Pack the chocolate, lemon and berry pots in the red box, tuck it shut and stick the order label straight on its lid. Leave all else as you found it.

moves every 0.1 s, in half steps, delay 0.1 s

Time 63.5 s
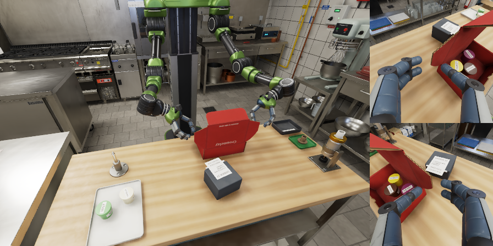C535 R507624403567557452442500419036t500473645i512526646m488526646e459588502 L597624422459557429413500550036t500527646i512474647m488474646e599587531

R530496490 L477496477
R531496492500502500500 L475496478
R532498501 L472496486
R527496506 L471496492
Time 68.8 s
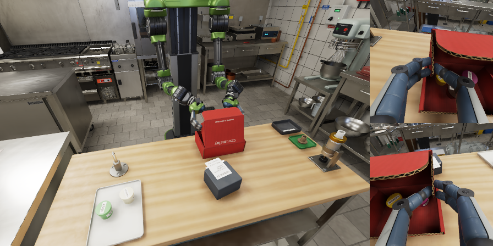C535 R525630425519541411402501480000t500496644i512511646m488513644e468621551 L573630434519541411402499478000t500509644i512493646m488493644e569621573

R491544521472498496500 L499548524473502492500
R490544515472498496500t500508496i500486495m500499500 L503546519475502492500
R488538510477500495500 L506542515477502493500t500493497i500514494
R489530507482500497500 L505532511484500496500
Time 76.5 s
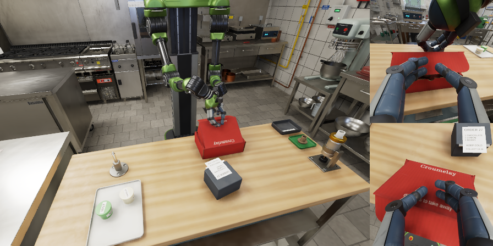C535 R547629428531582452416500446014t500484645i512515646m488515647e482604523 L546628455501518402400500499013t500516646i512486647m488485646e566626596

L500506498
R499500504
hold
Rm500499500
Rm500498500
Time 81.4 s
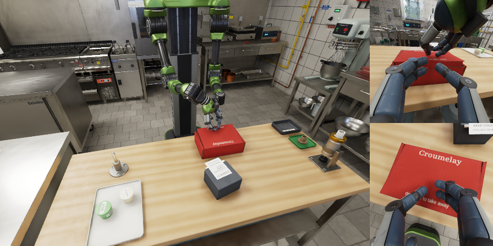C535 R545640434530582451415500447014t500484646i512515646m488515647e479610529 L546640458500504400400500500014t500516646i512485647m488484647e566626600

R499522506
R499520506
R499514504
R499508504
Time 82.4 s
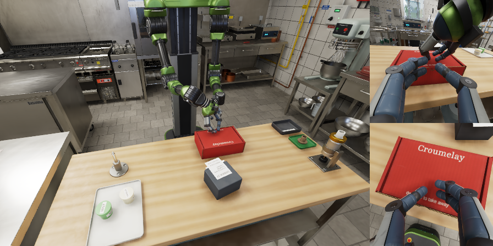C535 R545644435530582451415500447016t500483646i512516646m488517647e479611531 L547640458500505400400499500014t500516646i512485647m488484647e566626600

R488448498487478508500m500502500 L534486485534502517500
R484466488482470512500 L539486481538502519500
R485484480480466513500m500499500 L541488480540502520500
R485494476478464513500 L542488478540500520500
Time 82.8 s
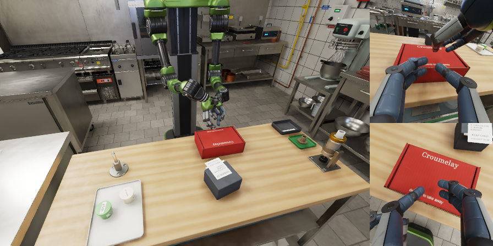C535 R543635435532580450421493439026t500478646i512521646m488522647e479610529 L552638456497522402400490501014t500516646i512485647m488484647e566626596

R485498476478462515500 L542488478542502520500
R483498475478462515500 L541486480542500520500
R483496475478462515500 L541486480541502522500
R483498475478462513500 L541488480539502522500
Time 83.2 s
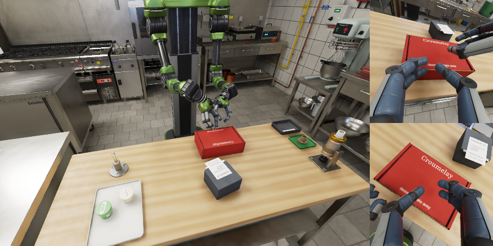C535 R541634430537576447437479425026t500478646i512521646m488521647e478607525 L559637451493544410402479498014t500516646i512485647m488484647e568625587

R485496476478462513500 L542488478540502520500
R483498475478462515500 L544490478542502520500
R483498475478464515500 L544488478542500520500
R483498475478464515500 L542488478542500520500
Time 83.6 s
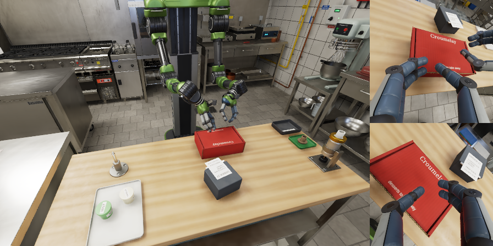C535 R538634426543573446457464417026t500478646i512521646m488521647e478604521 L566636448485562423405469493014t500516646i512485647m488484647e572622575

R483498477478464515500 L542488478540502520500
R483496475478462515500 L542488478540502520500
R483498475478462515500 L541490480538502519500
R483498475478462513500 L537490481534502519500
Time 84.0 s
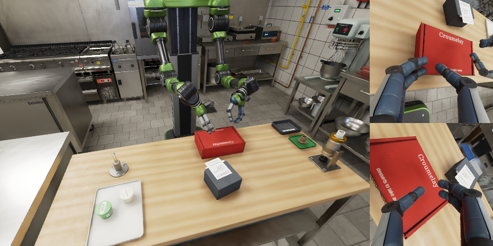C535 R536634421548570447479450416026t500478646i512521646m488521647e478601517 L573635444476577440409460485014t500516646i512485647m488484647e578616562

R483498475478462513500 L530492486528502514500
R483498475478464515500 L520494491519500509500
R483496475476464515500
R483496475476464515500
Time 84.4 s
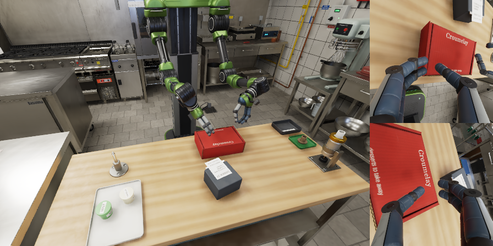C535 R533634416554567450502439421026t500478646i512521646m488521647e478597513 L578634441469583455413456478014t500516646i512485647m488484647e583610551

R483496475478464513500 L500496502500500500500
R485498478480468513500
R488498482484474510500
R491498491489484507500
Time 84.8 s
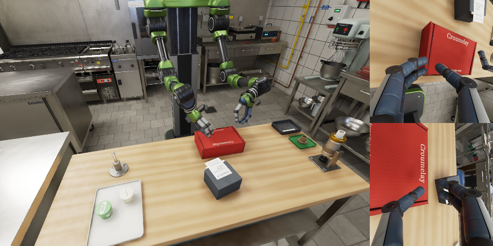C535 R531634412559565453523430432026t500478646i512521646m488521647e478594510 L578634441468584456413455478014t500516646i512485647m488484647e583609551

R496498497495492503500
R498498502
L497498504
hold
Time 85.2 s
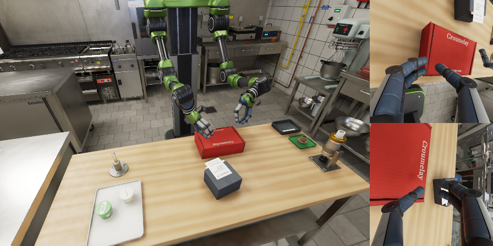C535 R530634411561565454530428437026t500478646i512521646m488521647e478592508 L578634441468584456413455478014t500516646i512485647m488484647e583609551

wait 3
R499496504
hold
R499496504
hold
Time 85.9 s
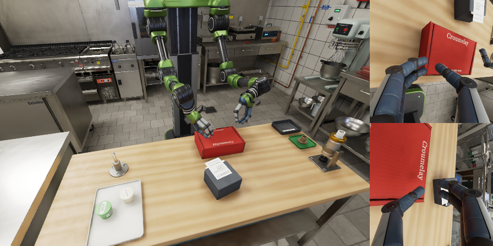C535 R530634411560565454530428437026t500478646i512521646m488521647e478592508 L578634441468584456413455478014t500516646i512485647m488484647e583609551

hold
R500498502 B503499500
B512498498
B524496496
B535494495
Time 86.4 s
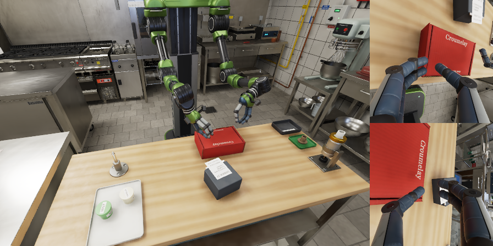C535 R529633409560565454530428437026t500478646i512521646m488521647e478592507 L578633439468584455413455478014t500516646i512485647m488484647e583609549

B540493495
B538493495
B531494495
B520496497
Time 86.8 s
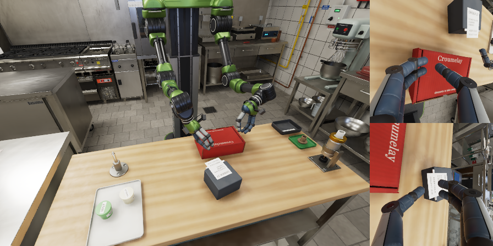C535 R527635390560566454529429436026t500478646i512521646m488521647e477592491 L576635419467584457413455479014t500516646i512485647m488484647e583609532

hold
hold
hold
hold
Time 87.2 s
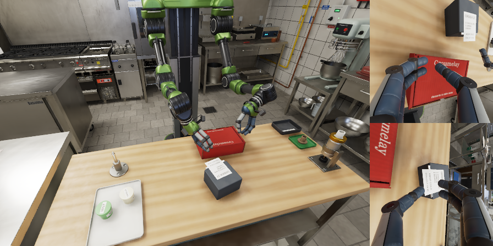C535 R526633388560565453529428437026t500478646i512521646m488521647e476593487 L575633418467584456413455480014t500516646i512485647m488484647e582610527

hold
hold
hold
hold
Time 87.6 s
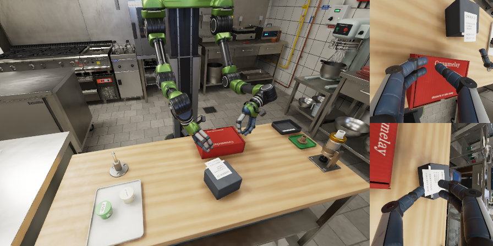C535 R526634387559565453529428436026t500478646i512521646m488521647e476592487 L575634417467584457413455479014t500516646i512485647m488484647e583609527

hold
hold
hold
hold
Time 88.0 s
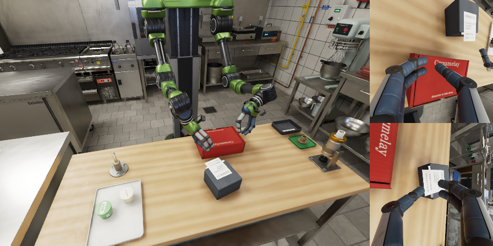C535 R526633388559565453529428437026t500478646i512521646m488521647e476593487 L575634417467584456413455480014t500516646i512485647m488484647e583610527

R500520498
R501540496498500500500
R507554491492500497500
R512554488489500494500
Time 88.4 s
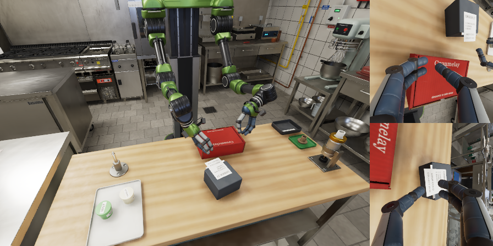C535 R526638387560565453529428437026t500478646i512521646m488521647e476592486 L575634417467584456413455480014t500516646i512485647m488484647e583609527

R516546484485500494500
R516536484485500494500
R516522488485500494500
R511512491487500494500
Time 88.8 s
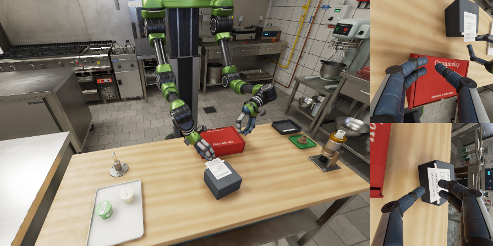C535 R529645384562559448526422443026t500478646i512521646m488521647e477592487 L575634417467584457413455479014t500516646i512485647m488484647e583609527

R509506493489500494500
R509504493489500494500
R509504493491500495500
R509504495490500497500
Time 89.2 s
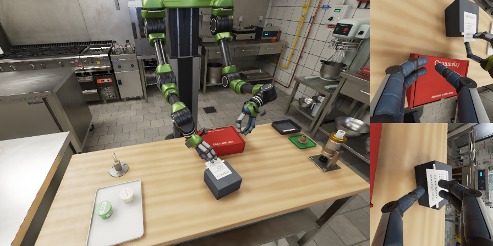C535 R531647382564553444524418449026t500478646i512521646m488521647e477593487 L575634417467584456413455480014t500516646i512485647m488484647e583609527

R505502497492500497500
hold
hold
hold
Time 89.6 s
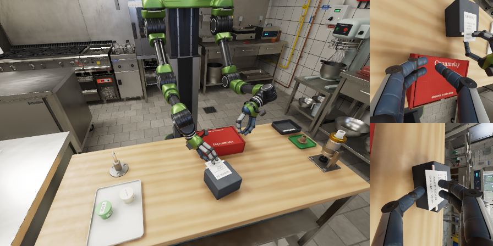C535 R532647381565550442522415452026t500478646i512521646m488521647e477594488 L575634417467584457413455480014t500516646i512485647m488484647e583609527

R500498500t500504500i500497500m500496500
R502498498t500505500i500496500m500495500
Rt500505500m500495500
Rt500505500i500496500m500495500
Rt500505500i500496500m500495500
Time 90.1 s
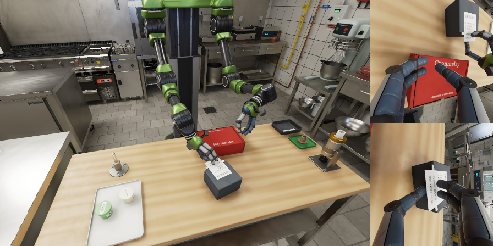C535 R533648380565550442522415452018t500482646i512518646m488517647e477593487 L575634417467584456413455480014t500516646i512485647m488484647e583609527

Rt500505500i500496500m500495500
Rt500505500i500496500m500495500
Rt500505500i500496500m500495500
Rt500505500i500496500m500495500
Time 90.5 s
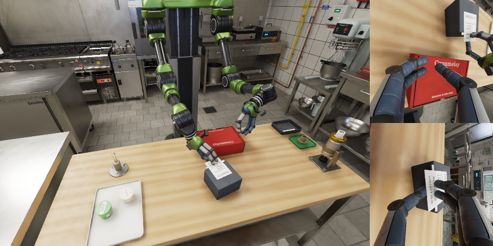C535 R533647380565550442522415452007t500488646i512513646m488512647e477593487 L575634417467584456413455480014t500516646i512485647m488484647e583609527

Rt500505500i500496501m500500499 Lt500506500i500509497m500509497
Ri500496500m500500499 Lt500511502
Ri500495500 Lt500511502i500509497m500509497
Rt500502499i500499499m500497499 Lt500511501i500509496m500509496
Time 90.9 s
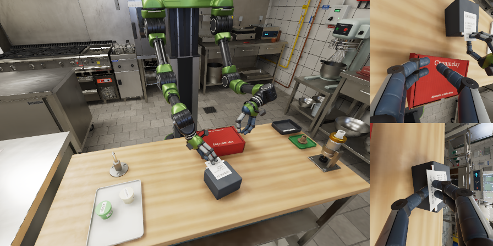C535 R532647381565550442522415452001t500493646i512509647m488512647e477593487 L575634417467584456413455480013t500521646i512491645m488490645e583609527

Rt500505497i500497498m500494498 Lt500509500i500509496m500509496
Rt500508496i500495497m500491497 Lt500509500i500509496m500509496
Rt500509496i500493497 Lt500509499i500508495m500508495
Lt500509499i500508495m500508495
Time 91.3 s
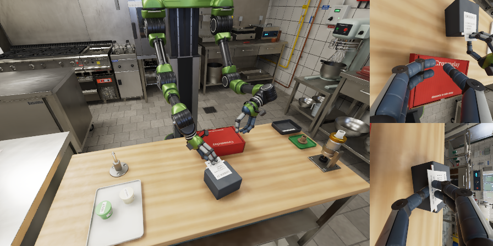C535 R533647380565550442522415452000t500494645i512509646m488512647e477593487 L575634417467584456413455480015t500533647i512501640m488500641e583609527

Rt500507497 Lt500509499i500506495m500507495
Rm500492497 Lt500510499i500505496m500505496
Lt500509499i500503497m500503497
Li500503497m500502497
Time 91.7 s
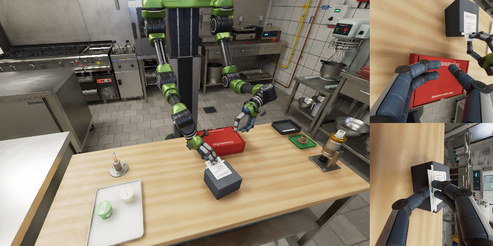C535 R533647380565550442522415452000t500495645i512508646m488511647e477593487 L575634417467584456413455480018t500544646i512509635m488509635e583609527

Li500502497m500502497
Li500502497m500502497
R497498504 Li500502497m500502497
R497488504 L500496500i500501497m500502497
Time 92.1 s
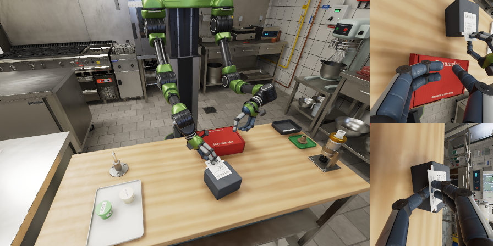C535 R533647380565550442522415452000t500495645i512508646m488511647e477593487 L575634417467584456413455480021t500550646i512512631m488511631e583609527

R497476504 L500494500i500501497m500502497
R497462506 L500494500i500501497m500502497
R495450507 Li500501497m500501497
R495436507498500500500 Li500501497m500501497
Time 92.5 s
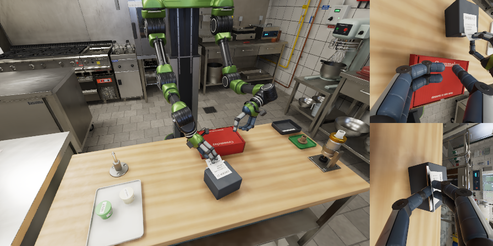C535 R533643380565550442522415452000t500495645i512508646m488509646e477593488 L575633417467584457413455479019t500550646i512513627m488514628e583609526

R495424509496500497500 Li500501497m500501497
R499414520494502497500 Li500501497m500501497
R505414539494504497500
R514434571496508497500 L500498502
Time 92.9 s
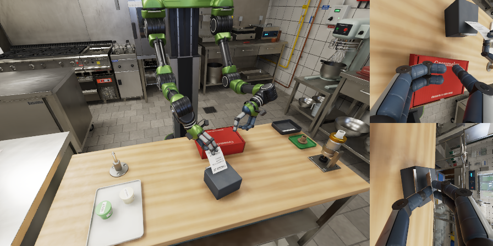C535 R532631382565548441521414453000t500495645i512508646m488509646e476596490 L575633417467584457413455480018t500550646i512515623m488515624e583609526

R524454598498512498500
R530474619500514500500
R533482626500516500500
R534486628500516500500
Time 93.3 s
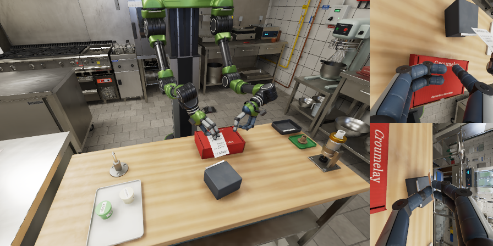C535 R536623398560547436518414453000t500495645i512508646m488509646e477606501 L575633417467584457413455480018t500550646i512515623m488515623e583609526

R535488626500516500500
R533486626500516500500
R531486622500516498500
R527488609500514498500
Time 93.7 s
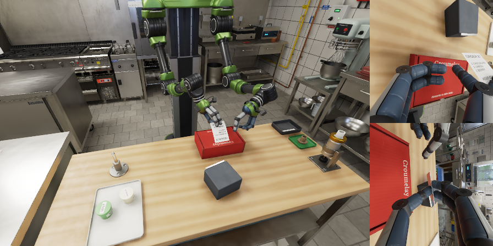C535 R542621419554548430513414451000t500495645i512508646m488509646e478615517 L575633417467584457413455480018t500550646i512515623m488515623e583609526

R524490590498512498500
R514494559
R506496529500504500500
hold
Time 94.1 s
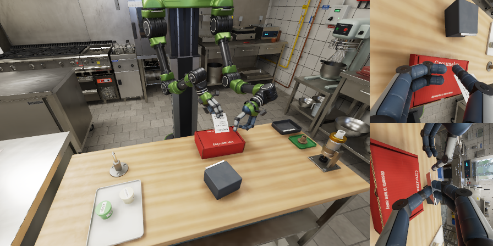C535 R546620433549547426509413451000t500495645i512508646m488509646e477619528 L575633417467584456413455480018t500550646i512515623m488515623e583609526

hold
hold
hold
R498522498
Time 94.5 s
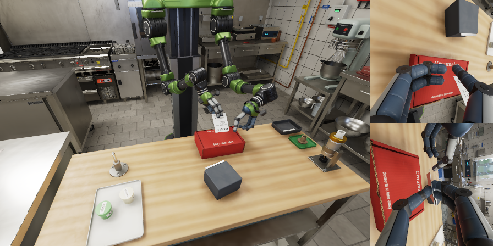C535 R546620433549547427509414451000t500495645i512508646m488509646e477619528 L575633417467584457413455480018t500550646i512515623m488515623e583609526

R497544492500498500500
R497560490
R497558490 L496500499
R499550494 L477508495
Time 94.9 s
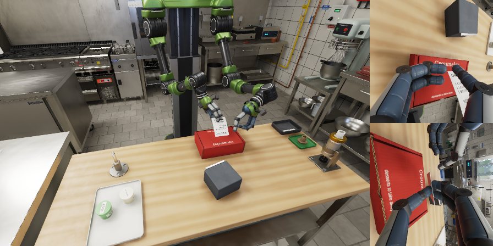C535 R546627432549547427510414451000t500495645i512508646m488509646e476620529 L575633417467584456413455480018t500550646i512515623m488515623e583609526

R498542498 L453518487
R497536504 L426530481
R497534508 L408538481
R496532512 L403538486
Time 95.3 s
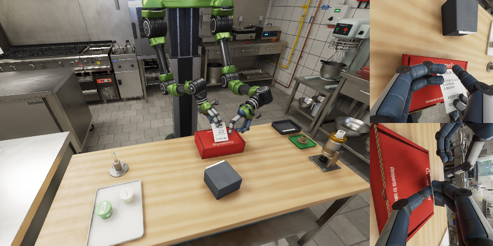C535 R546633431549547427510414451000t500495645i512508646m488509646e475621531 L569636415467584457413455480018t500550646i512515623m488515623e580609526

R496532516 L406534495
R496530516 L417530502
R496528516 L430530508
R496520512 L452532511
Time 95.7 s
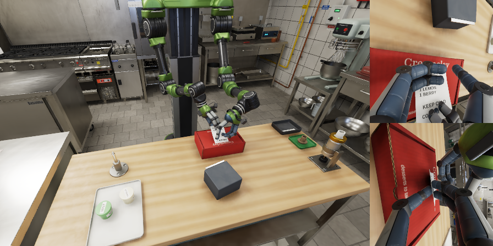C535 R545640433549547427510414451000t500495645i512508646m488509646e473622534 L552643413467584457413456479018t500550646i512515623m488515623e574611526

L474534511
L491530507
L497526504
L499516504
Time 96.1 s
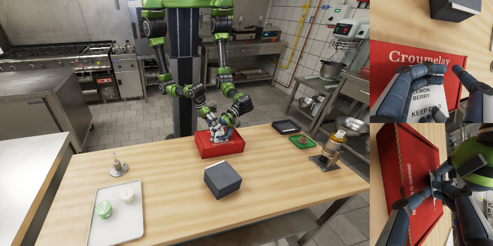C535 R545642434549547427510414451000t500495645i512508646m488509646e472622535 L548648414467584456413455479017t500550646i512515623m488516623e572612529

hold
Lm500496504
Lm500494506
hold
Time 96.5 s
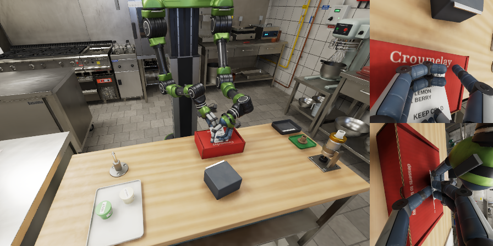C535 R545642434549547427510414451000t500495645i512508646m488509646e472622535 L548649414467584456413455480016t500550646i512515623m488518620e572612528

Rt500505498i500492497m500495498
Rt500503499i500496499m500497499 Lm500494506
Rt500501500i500499500m500499500
R499500504t500499500i500502500m500502500 Lm500494506
